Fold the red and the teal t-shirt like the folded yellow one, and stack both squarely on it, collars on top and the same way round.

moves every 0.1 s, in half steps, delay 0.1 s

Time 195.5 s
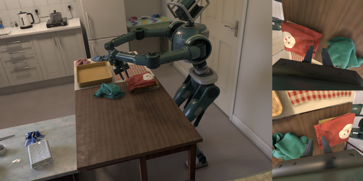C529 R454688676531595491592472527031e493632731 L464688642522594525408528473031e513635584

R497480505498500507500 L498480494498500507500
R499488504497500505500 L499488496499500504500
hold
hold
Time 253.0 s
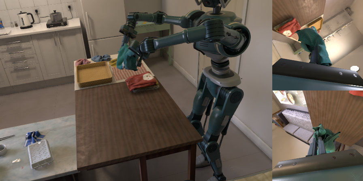C529 R467624629464571440575561527007e533603717 L482616571451541577428431491003e575573498

hold
hold
hold
hold
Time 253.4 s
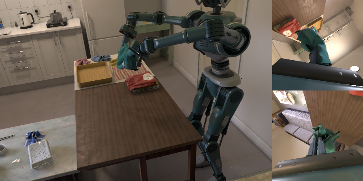C529 R467624629464571440575561527007e533603717 L482616571451541577428431491003e575573498

hold
hold
hold
hold
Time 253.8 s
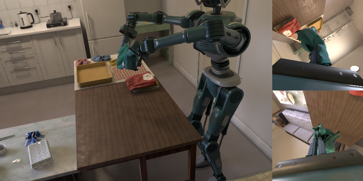C529 R467624629464571440575561527007e533603717 L482616571451541577428431491003e575573498

hold
hold
hold
hold
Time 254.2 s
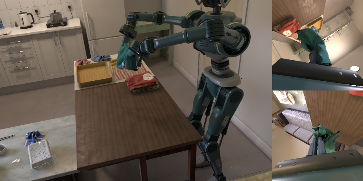C529 R467624629464571440575561527007e533603717 L482616571451541577428431491003e575573498

hold
hold
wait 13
R506506490498500499500 L502488501
R510512483 L505474503500498500500
